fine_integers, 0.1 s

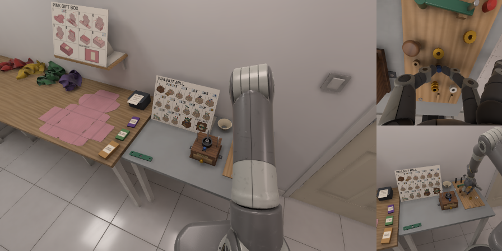R 567 -213 45, -1 -5 -100, -30 -95 5, 10, tips 0 -18 176, 30 124 157, 0 15 178, -30 125 157. Base. Camera 19 152 900, 67 -4 -74, -6 -100 0
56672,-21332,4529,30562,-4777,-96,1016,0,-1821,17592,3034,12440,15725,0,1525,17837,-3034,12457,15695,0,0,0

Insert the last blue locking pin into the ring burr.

56667,-21338,4498,30562,-4776,-100,0,0,-1221,17292,3034,11740,16325,0,425,17337,-3034,11757,16295,-20,0,5
